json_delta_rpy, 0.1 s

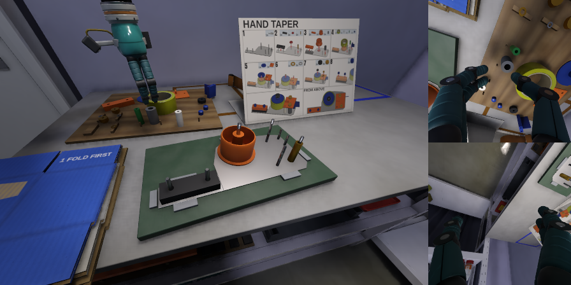R 343 -250 275, 32 -12 -94, 35 94 0, 126, tips 0 -75 146, 12 74 147, -12 74 147. L 434 378 107, 1 -2 -100, 50 87 -1, 39, tips 0 29 146, 12 -28 147, -12 -28 147. Base. Head 28 40. Camera 183 40 254, 68 36 -64, 47 -88 0

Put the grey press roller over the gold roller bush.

{"left": {"position": {"x": 1.1, "y": 2.2, "z": -5.3}, "rotation": {"roll": -0.1, "pitch": 0.0, "yaw": 1.2}}}
